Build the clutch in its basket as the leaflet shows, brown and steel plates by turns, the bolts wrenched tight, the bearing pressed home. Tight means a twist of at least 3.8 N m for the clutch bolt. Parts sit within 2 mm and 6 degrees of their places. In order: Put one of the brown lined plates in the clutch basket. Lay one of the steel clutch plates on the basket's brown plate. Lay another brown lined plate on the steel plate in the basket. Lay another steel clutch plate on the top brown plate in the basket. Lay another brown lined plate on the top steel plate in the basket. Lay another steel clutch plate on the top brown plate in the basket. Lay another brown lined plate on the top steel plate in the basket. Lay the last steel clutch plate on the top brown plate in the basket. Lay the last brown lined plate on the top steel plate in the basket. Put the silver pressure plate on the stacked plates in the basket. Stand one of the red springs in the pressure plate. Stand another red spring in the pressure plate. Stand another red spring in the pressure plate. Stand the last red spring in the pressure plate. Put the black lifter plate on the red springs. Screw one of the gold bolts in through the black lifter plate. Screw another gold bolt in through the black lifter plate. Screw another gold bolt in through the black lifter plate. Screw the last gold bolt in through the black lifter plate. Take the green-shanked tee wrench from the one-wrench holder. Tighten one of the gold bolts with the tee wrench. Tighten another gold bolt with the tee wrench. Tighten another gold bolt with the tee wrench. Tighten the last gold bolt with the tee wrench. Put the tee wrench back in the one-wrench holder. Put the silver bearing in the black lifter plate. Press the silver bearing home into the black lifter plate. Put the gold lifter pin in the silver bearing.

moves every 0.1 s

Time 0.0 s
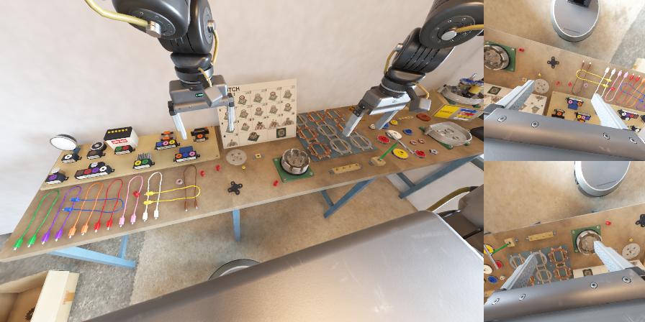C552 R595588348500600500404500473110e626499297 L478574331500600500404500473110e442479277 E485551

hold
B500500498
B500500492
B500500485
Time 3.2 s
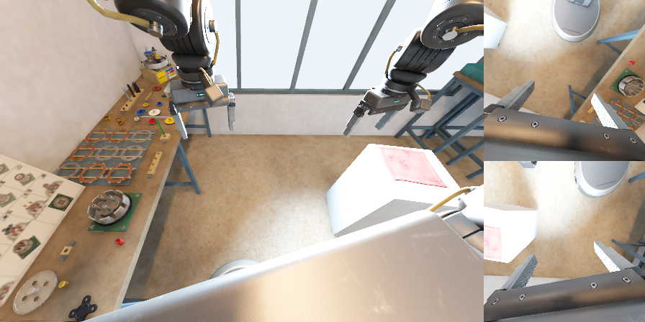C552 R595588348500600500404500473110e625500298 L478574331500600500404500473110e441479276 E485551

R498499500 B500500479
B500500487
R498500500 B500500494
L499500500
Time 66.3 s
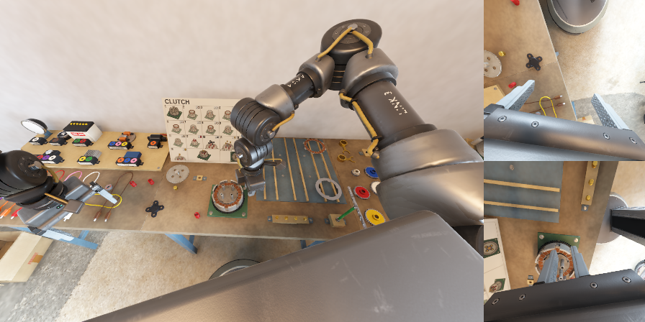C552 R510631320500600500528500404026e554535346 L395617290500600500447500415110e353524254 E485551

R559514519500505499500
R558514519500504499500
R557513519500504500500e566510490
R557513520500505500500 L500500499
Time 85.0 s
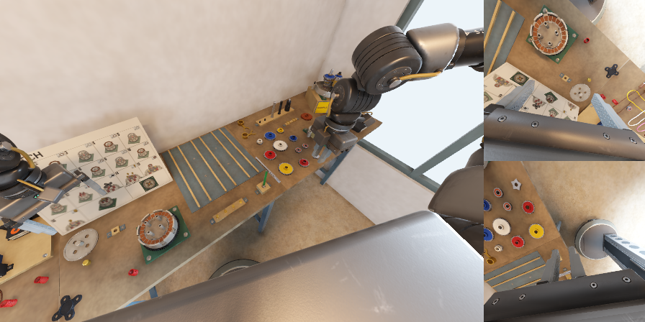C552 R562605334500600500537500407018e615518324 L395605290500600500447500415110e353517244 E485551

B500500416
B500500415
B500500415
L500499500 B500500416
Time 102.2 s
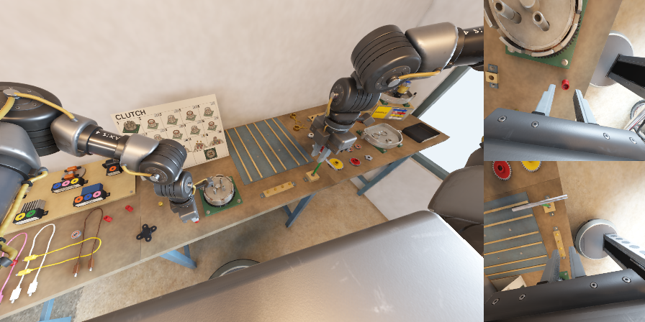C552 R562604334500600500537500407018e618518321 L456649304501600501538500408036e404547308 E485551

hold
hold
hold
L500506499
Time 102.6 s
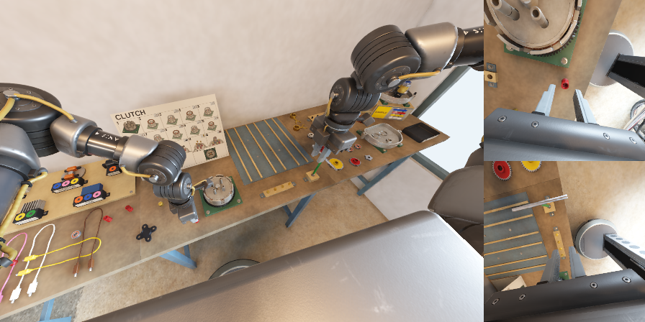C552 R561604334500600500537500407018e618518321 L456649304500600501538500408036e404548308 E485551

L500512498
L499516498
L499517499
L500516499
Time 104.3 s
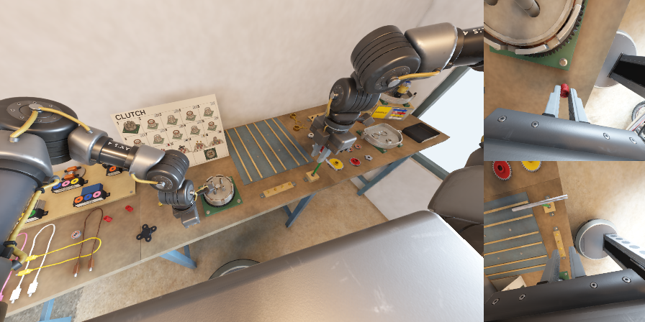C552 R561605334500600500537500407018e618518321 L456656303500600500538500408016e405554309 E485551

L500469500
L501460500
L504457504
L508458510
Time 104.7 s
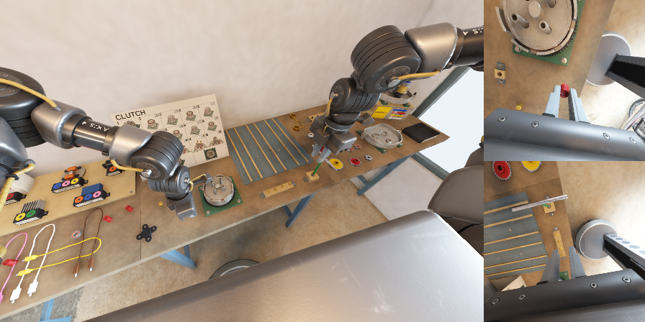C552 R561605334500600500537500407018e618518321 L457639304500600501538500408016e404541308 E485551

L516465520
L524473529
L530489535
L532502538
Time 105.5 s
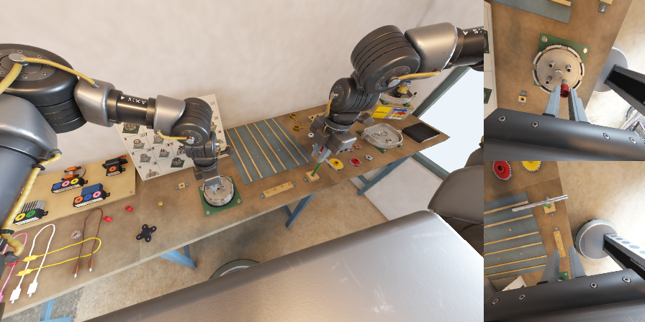C552 R561605334500600500537500407018e618518321 L474633324500600500538500408016e421535311 E485551

hold
L500500500
Le502498500
L500502500
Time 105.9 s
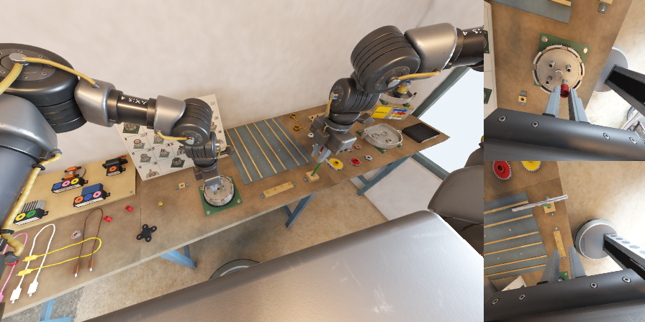C552 R561605334500600500537500407018e618518321 L474633324500600500538500408016e421535311 E485551

L500503500
L500504500
L499505500
L499505500
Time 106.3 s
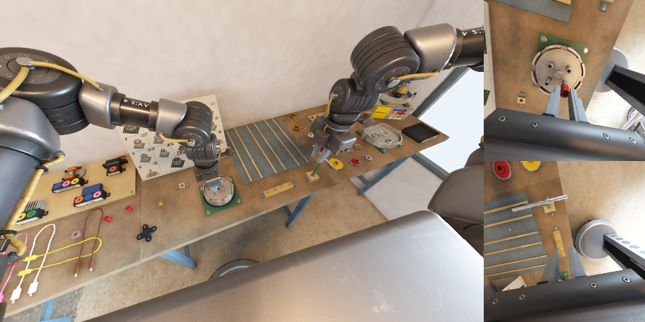C552 R561605334500600500537500407018e618518321 L474636324500600500538500408016e421537311 E485551

L500504500
L500503500
hold
hold
hold
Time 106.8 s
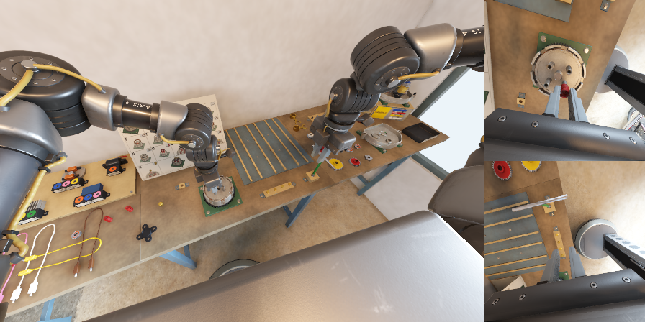C552 R561605334500600500537500407018e618518321 L474637325500600500538500408016e421538311 E485551

L500504500
L500509500
L500512499
L500511500
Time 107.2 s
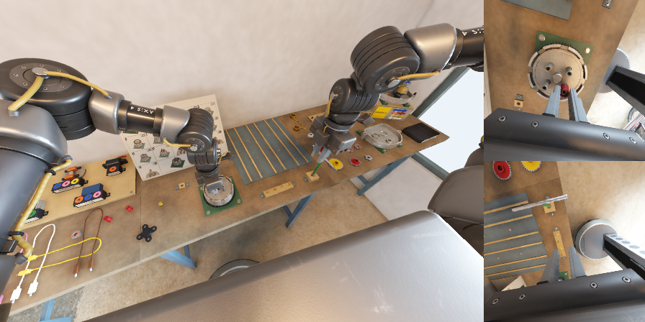C552 R561605334500600500537500407018e618518321 L474640324500600500538500408016e422540312 E485551

L500508500
L500506500500500500510
hold
hold
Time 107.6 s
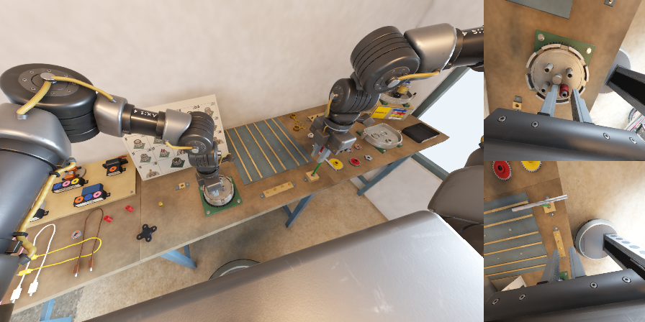C552 R561605335500600500537500407018e618518321 L474642325500600500538500408026e422542312 E485551

hold
L500498500
L500489499
L498481499500500500509
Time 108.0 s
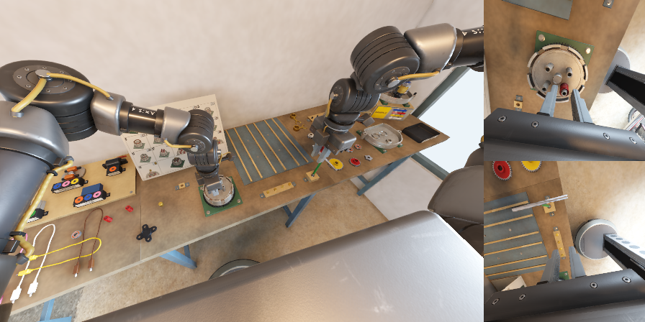C552 R561605334500600500537500407018e618518321 L474640324500600500538500408033e422541312 E485551

L487479498
L474483497
L458494495
L446505494e453498486
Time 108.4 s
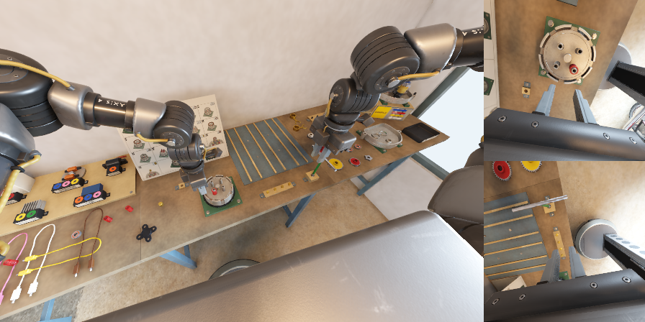C552 R561605334500600500537500407018e618518321 L460635323500600500538500408035e411536309 E485551

L440511493e451502483
L440512493e450504480
L440512492e451506477
L441512493e452507474
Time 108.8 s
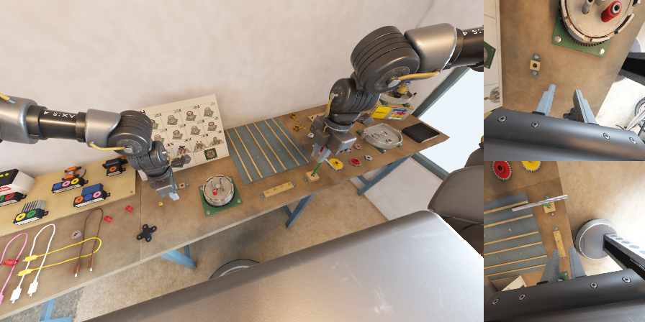C552 R561605334500600500537500407018e618518321 L435640320500600500538500408035e390537300 E485551

L441512493e456506472
L441511493
L441511493e457513466
L441511493e459517464
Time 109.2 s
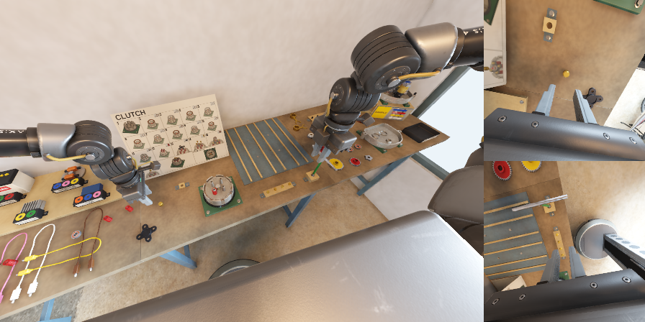C552 R561605334500600500537500407018e618518321 L409645317501600500538500408035e371541287 E485551

L441512493
L444511494e471514467
L457508495e479512474
L472505496e487508483
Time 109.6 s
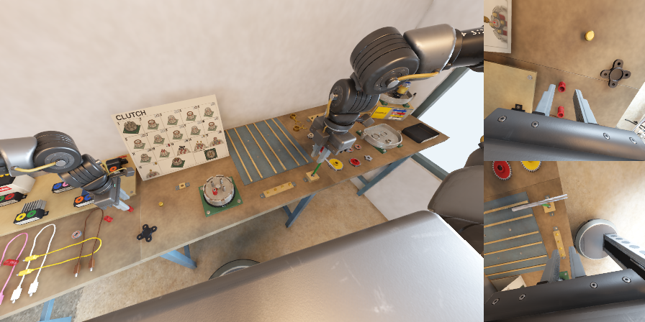C552 R562605334500600500537500407018e618518321 L388649314501600500538500408035e358547273 E485551

L487502499
hold
hold
hold
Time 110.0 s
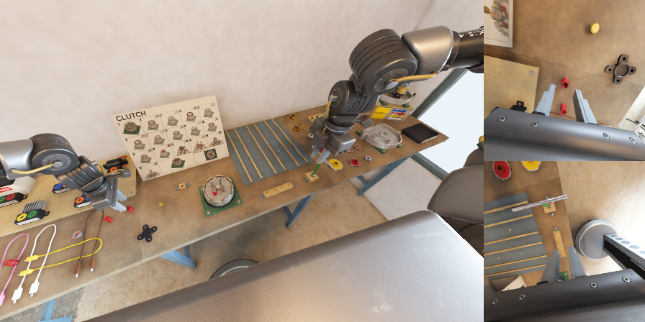C552 R561606334500600500537500407018e618519321 L386650314500600500538500408035e357549271 E485551

L500505500
L500511499
L501516499
L501517500
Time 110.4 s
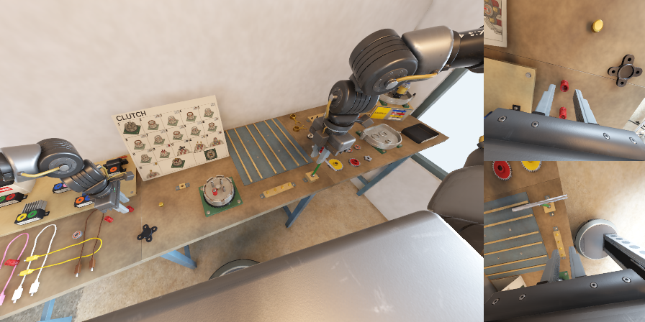C552 R561606334500600500537500407018e618518321 L386655314500600500538500408035e357552272 E485551

L500515500
L500512500500500500474
L500507500
hold
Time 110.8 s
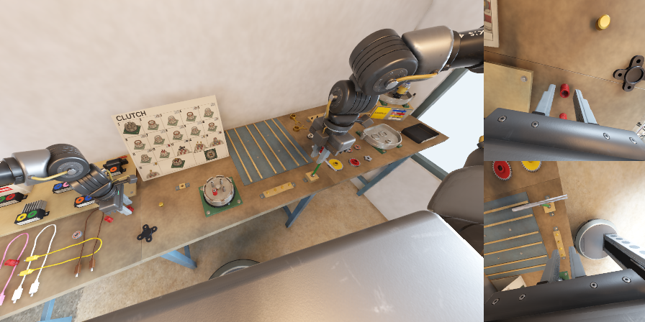C552 R561606334500600500537500407018e618518321 L386660314500600500538500408035e358555273 E485551

hold
hold
hold
hold
hold
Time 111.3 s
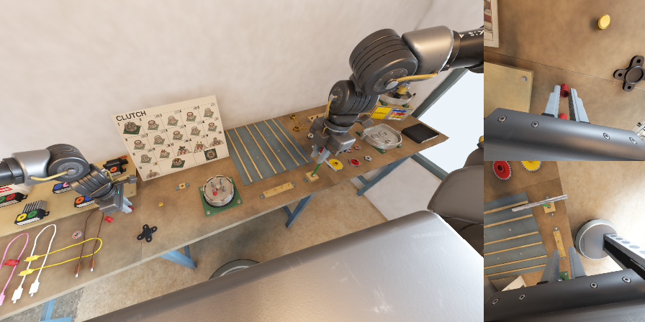C552 R561606334500600500537500407018e618518321 L386660314500600500538500408017e358555273 E485551

hold
hold
L500498500
L501489500
L504478500
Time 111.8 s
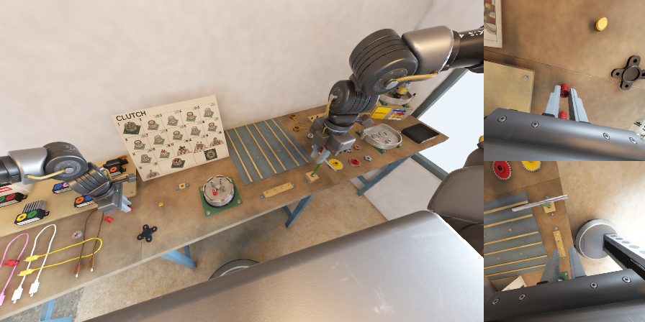C552 R562606334500600500537500407018e618518321 L387657314500600500538500408017e358554272 E485551

L516469503
L530465507
L544471510
L555480513e528486533
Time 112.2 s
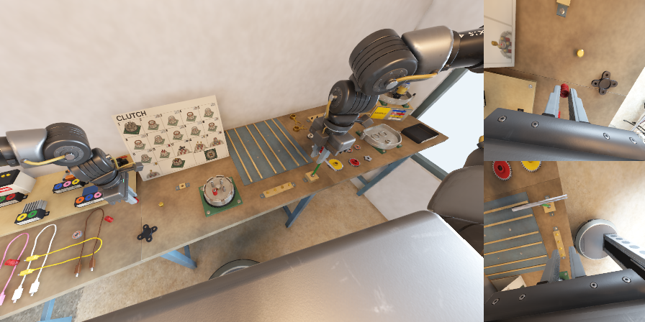C552 R562606335501600500537500407018e618518321 L398645317500600500538500408017e362547278 E485551

L560485514e536488538
L560486514
L560487513
L559487512
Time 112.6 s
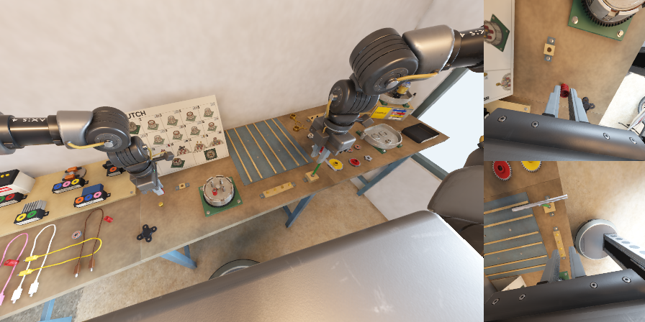C552 R561606334500600500537500407018e618518321 L427638323500600500538500408017e378542293 E485551

L559486513
L559486513
L559487513
L560487513e554489521
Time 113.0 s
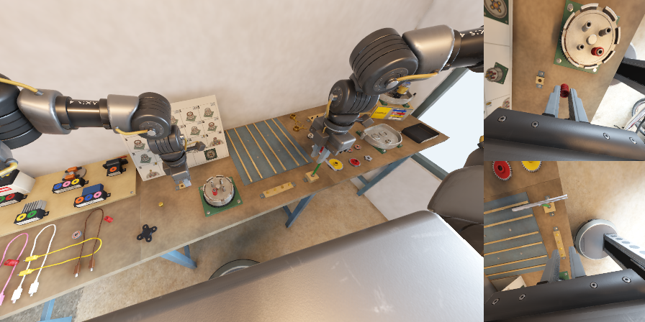C552 R561606334501600500537500407018e618518321 L453632329500600500538500408017e399540305 E485551

L555490512e555482516
L547495511e548487511
L530506507
L513514503
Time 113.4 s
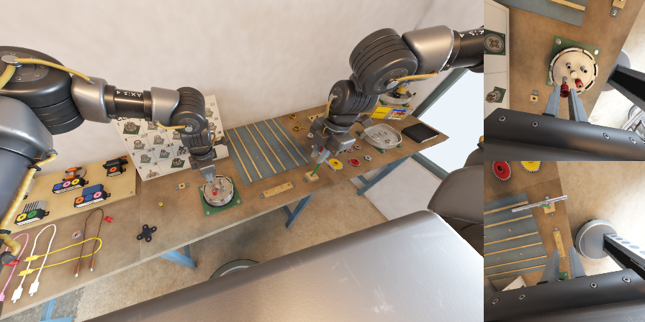C552 R561606334500600500537500407018e617518321 L469632333500600500538500408017e418536311 E485551

L503512501
hold
hold
hold
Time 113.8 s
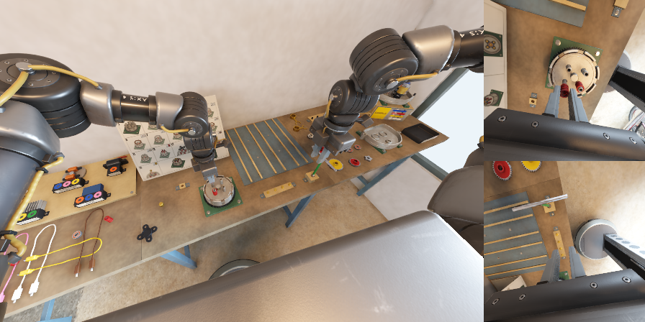C552 R561606334500600500537500407018e618518321 L470634333500600500538500408017e420538311 E485551

hold
L499500500
L498500500
hold
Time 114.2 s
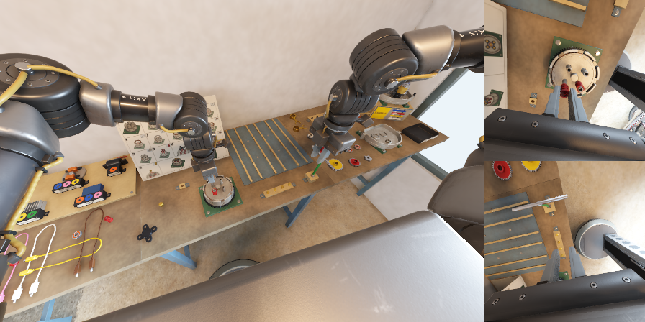C552 R561606334500600500537500407018e618518321 L470634333500600500538500408017e419538311 E485551

hold
hold
L500501500
L500503500
L500505499
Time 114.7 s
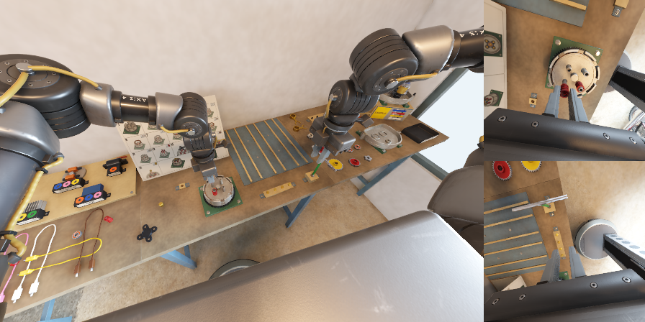C552 R561606334500600500537500407018e618518321 L470635333500600500538500408017e419539311 E485551

L500505499
L500505500
L500504501
L500503500
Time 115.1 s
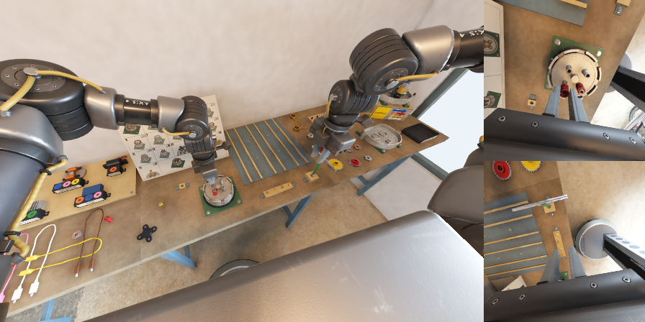C552 R561606334500600500537500407018e618518321 L470637333500600500538500408017e420540311 E485551

hold
hold
hold
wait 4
L500504499
